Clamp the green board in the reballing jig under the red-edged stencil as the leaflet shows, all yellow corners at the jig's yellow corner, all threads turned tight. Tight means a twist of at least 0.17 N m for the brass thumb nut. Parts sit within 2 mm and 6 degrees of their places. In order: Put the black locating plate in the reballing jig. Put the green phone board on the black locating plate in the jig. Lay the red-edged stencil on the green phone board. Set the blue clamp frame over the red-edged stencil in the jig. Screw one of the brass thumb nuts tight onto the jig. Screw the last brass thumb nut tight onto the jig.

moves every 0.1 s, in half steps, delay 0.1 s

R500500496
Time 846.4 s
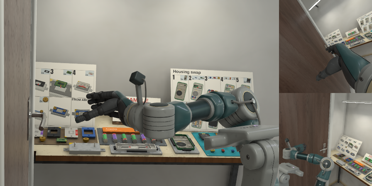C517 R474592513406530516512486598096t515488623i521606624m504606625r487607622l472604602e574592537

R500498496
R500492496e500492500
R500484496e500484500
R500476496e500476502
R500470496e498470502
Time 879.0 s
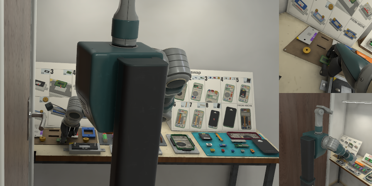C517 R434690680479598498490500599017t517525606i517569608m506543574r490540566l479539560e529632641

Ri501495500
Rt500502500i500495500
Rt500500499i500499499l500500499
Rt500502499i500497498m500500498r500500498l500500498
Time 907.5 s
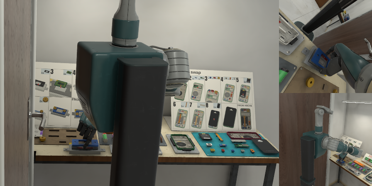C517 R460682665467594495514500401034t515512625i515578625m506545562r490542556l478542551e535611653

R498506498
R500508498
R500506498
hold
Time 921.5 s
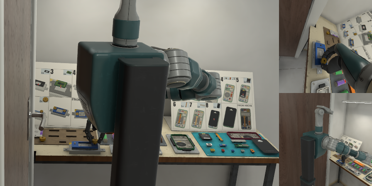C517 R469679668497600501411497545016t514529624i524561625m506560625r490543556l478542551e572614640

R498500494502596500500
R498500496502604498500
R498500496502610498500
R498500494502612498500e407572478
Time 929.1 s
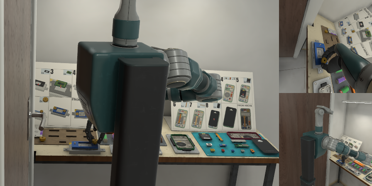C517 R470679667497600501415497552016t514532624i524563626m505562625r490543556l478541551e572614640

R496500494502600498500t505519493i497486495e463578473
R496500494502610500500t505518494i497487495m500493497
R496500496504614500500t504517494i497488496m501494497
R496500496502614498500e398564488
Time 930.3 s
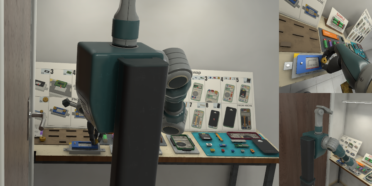C517 R470680667501600503541497591016t514530624i524562625m506561624r490543556l478541551e542639633

R498498498500482500500t500499500i500501500m501501500
R498500498500438500500t500499500i500501500m500502500e562468517
R498500498500402500500t500499500i500502500m500502500
R502500496500390500500t500498500i500503500m500502500
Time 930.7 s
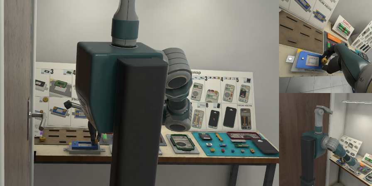C517 R469680667501600503502497600021t514528624i524564626m506564625r490543556l478541551e553633636

R502498494498388502500t500497500i500504500m500503500e600428514
R500500494498386502500t500497499
R500498496498390502500t501499500m500502500r500498503l500499503
R500498496498404502500r500497503l500499504
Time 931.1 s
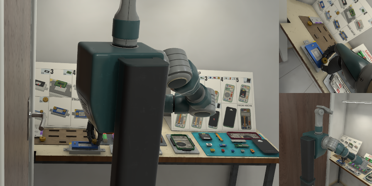C517 R469680667499600502427498569028t514525624i524568626m506567625r490542557l478541552e570619639

R500498498498414504500m500501500r500499506l500499503e515420534
R500498498498424504500r500500504e495408546
R500496502500436502500r500501503l500500502e481416544
R502498504500444500500r500500502
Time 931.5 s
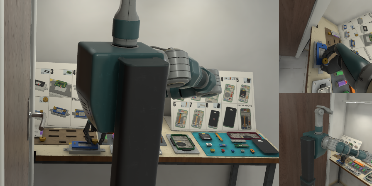C517 R469680667497600501402497519028t515525624i524568626m506568625r490541562l478540555e569602647

R500498502500446500500m500501500r500500502
R498498498500442502500r500500502l500500502
R498498496498432502500r500500502
R498498496498426500500r500500502
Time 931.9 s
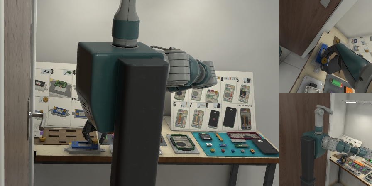C517 R470680667497600499403497475028t515525624i524568626m506569625r490541565l478540558e564601650

R496498498500418500500l501500501
R496498498500402500500e418516522
R498500496498390500500l501499501
R496498498498386500500e382502523
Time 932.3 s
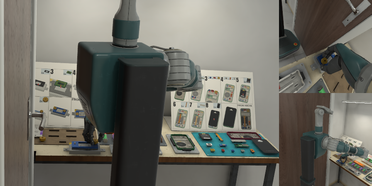C517 R469680667498600497442496419028t515525624i524568626m506569625r490541566l479540559e548605654

R498498498500386500500
R498498498502388500500
R500500498502388498500e394488502
R500498500502386498500
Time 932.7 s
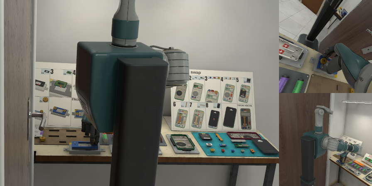C517 R469680667499600496521496402028t515525624i524568626m506569625r490541566l479539559e526604656

R500498500502386498500
R500500498502386498500e440480497
R500498498502406498500
R500498498502450498500
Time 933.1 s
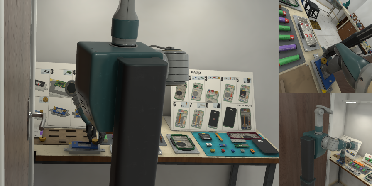C517 R469680667502600497584497446028t515525624i524568626m506569625r490541566l479539559e514600656

hold
hold
hold
hold
Rt500502500i499497500m500498500
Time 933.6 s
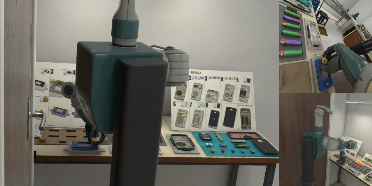C517 R469680667503600498587496452028t515525624i524568626m506569625r490541566l479539559e514600655

Rt500505500i499494500m500496500
Ri500494500m500496500
R500500498500502500500t500504500m500496500
Rt501500500m500498500
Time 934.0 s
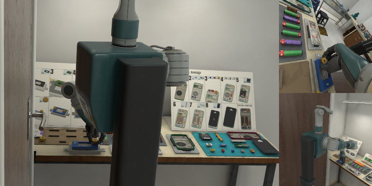C517 R469680667503600498587496451021t515528625i524563626m506564625r490541566l479539559e514600655

R500500498502510500500t502513496i498492497m500495498r500500499l500500499
R500500498502548500500t503526490i497486495m499490495r500500497l500500497
R500500498500588500500t504531487i497483494m499487494e528518499
R500498498500608500500t503526490i498485495m500491496r500500497l501501497
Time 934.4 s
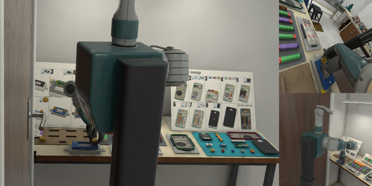C517 R469680667502600497566497425016t514531624i524562625m505562624r490540564l479539557e517602655

R500498496500612500500t504526490i498484494m500490496r500500497l501501498e564516503
R502498496500612500500t504527489i497483494m500489496l501501498
R500498496500612500500t505527490i497485495r500500497l500500498e596510498
R500498496500614500500t506524491i497487495m500491496l500500498
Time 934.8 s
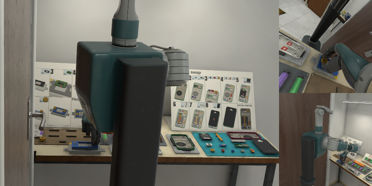C517 R469680667500600496489497401016t512531624i525561625m506562624r490540561l479540554e534605656

R500500494502614500500t506521493i497488496m500492497r500501497l500500498e612504485
R500500494502614500500t506518494i497490496m500493497r500501497l500501498
R500500496502610502500t505517495i498491497m500494498e605490474
R500500496500598502500t505516495m500495498r500501498l500501499
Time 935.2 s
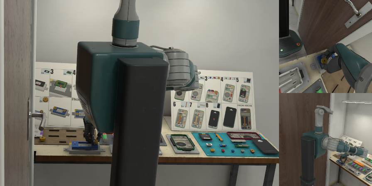C517 R469680667498600498419497442016t514531624i524562625m506562624r490541557l478541552e557604652

R502500496500584502500t504515496e560470487
R502500494502576500500r499501499
R500500494502566500500t505517494i498489496m499493497r499501499
R500500494500556500500t505518494
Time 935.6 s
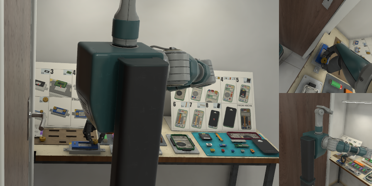C517 R469680667497600500400497495017t514531624i525562626m506563624r490542556l478542551e566597650

R500500492500550500500i497489496e520510488
R500500492502550500500t505520493i497487496m500492497
R500500492502556500500t505521493
R498500494502564498500t505522492i497486495m500491496
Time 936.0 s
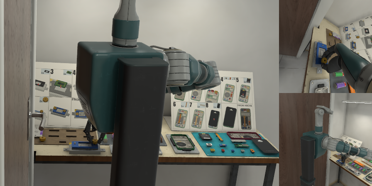C517 R470680667497600501406497533016t514531624i524562626m506563624r490543556l478542551e570602647

R498500494502570498500
R498500494502582500500t505520493m500491497
R498500496502598500500i498486495m500492497e464568485
R498500496502610498500
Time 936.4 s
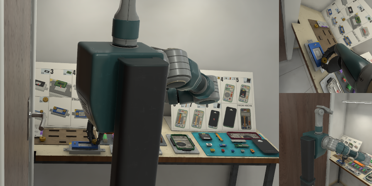C517 R470680667497600502442497582016t515531624i523563626m506562624r490543556l478542551e567615642

R496500498502614498500
R496500498504614498500t503519493m500493497e400566494
R498498498504612496500t503519494
R498498498502588496500i498487496m500494498
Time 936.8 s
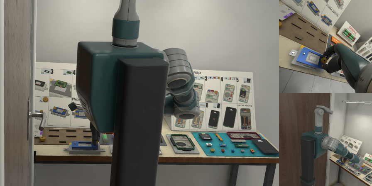C517 R470680667500600503522497598016t515531624i524562625m506562624r490543556l478542551e548630640

R498498498500544498500t504520493
hold
R500498498502502498500t504517495i498489496m500495498
Rt503513497i498491497m500497499
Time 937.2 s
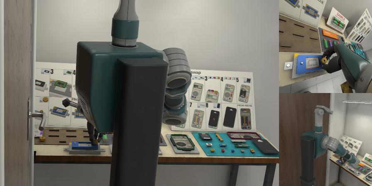C517 R470680667501600503541497591016t515530624i524562626m506562624r490543556l478542551e542633639

Rt502513496
Rt501507498i499495498m500498499
R498500498500498500500t500501500i501500500m500499500
R498500498500474500500t501500500i500501500m500501500
R500500498500430500500t501499500i500502500m500502500e568462516
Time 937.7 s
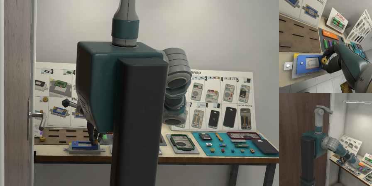C517 R469680667501600503534496594019t515528625i525563626m506563625r490543556l478542551e544632639

R500500496498398500500t500499500i500502500m500503500
R502500496498388500500t499498500i500503500m500503500
R500498496498386502500t499497499i500504500e596428506
R500498496498386502500r500500501
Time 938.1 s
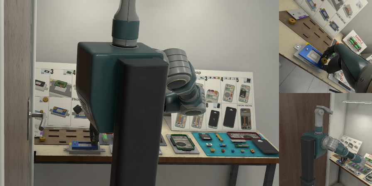C517 R470680667500600503457497590025t515526624i525566626m506566625r490543556l478542551e563619642

R500498496498394504500t500499500i500503500m500501500r500498503l500500502e556424511
R500498496498408504500i499502500m500502500r500498506l500499504
R498496498498418504500l500499503e507426526
R498496498500430502500r500500504
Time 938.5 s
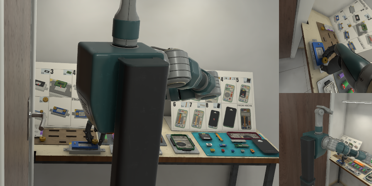C517 R469680666498600501408498540029t515525624i524569626m506568625r490541561l478541554e570604646

R500496502500444502500r500500502l500500502e479436530
R500500500498450502500i500499500r500500502
R500498502500452502500r500500502
R498498500500452500500r500500502l500500502e490518500
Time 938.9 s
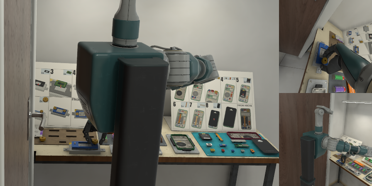C517 R470680667497600500400497502029t515525624i524569626m506568625r490541564l478541556e565594651

R498498496500442500500r500500502
R498500494500430500500
R496498496500424502500
R496498498498410500500m500500501l501499501
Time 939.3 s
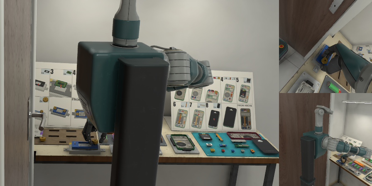C517 R470680667497600499411497455028t515525624i524568626m506568625r490541566l478541558e560601651

R498498500500396500500e407516524
R496498498500388500500
R498498498500386500500
R498498498500386500500l500499501e384498511
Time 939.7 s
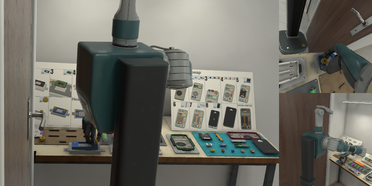C517 R469680667498600496470496405028t515525624i524568626m506568626r490541566l478540559e539604655

R498498500502386498500
R498498500502386498500e396482500
R500500498502386498500l501500500
R500500500502386498500
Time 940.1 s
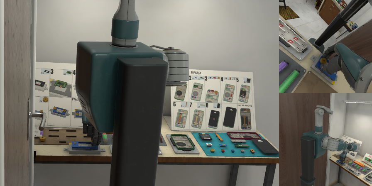C517 R469680667500600496551496414028t515525624i524568626m506568626r490541566l478539560e519601656

R500500498502392498500e454480495
R500498500504428498500
hold
hold
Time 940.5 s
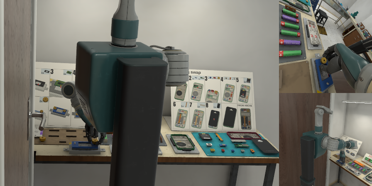C517 R469680667503600498587496451028t515525624i524568626m506568626r490541566l479539559e513599656

R500500498500500500500
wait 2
Rt500502500i500497500m500497500
Rt500505500i500494500m500494500
Ri500494500
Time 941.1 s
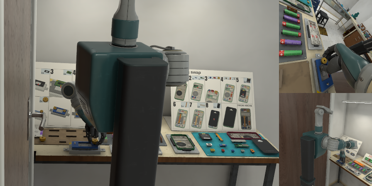C517 R469680667503600498587496452026t515526624i524567626m506567626r490541566l479539559e513599656

R500498498500502500500t500505500i500496500m500495500
Rt500506499i500496499m500497499
R500498498502508500500t502519494i499490497m500491496r500500498l500500498
R500500498502548500500t503524491i498488495m500489494r500500497
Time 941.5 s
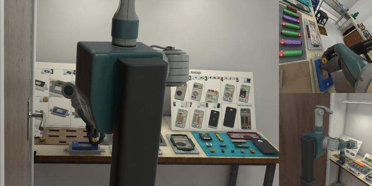C517 R469680667503600498587496450019t515529625i524563626m506562626r490541566l479539559e513599656

R500500498500590500500t502518494i498491497m500492496l501500497e524518501
R502498498500608500500i498490497m499491497r500500497
R500498498500612500500t502519494i498489497m499491497r500500497l501501498
R502500498500612500500t503521493i498488496m499489496l500500498e580516502
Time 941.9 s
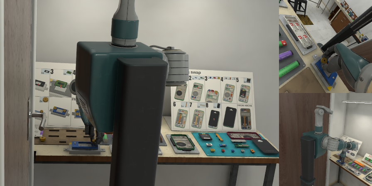C517 R469680667501600497540497408017t514530624i524562625m506562625r490540562l479539556e523603656

R502500496500612500500r500500497l500500498
R502500496500614500500t503519494i498489497m500490496l500500498e608506494
R502500496500614500500t503518494i498491497m500492496r500501497l500501498
R502500496502614500500t503517495m500492497l500501498
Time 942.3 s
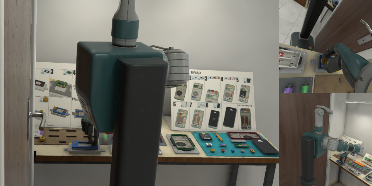C517 R469680667499600497458496409016t514530624i524562626m506561625r490540559l479540553e545604655

R502500494502610500500t503515495i498492497m500493497r500501498e603488476
R502500494500596500500t503515496r500501498l500501499
R502500496500582500500t504514496i499492498l500501499e554470489
R502500496502574500500t504516496m500492497r500501499l500501499
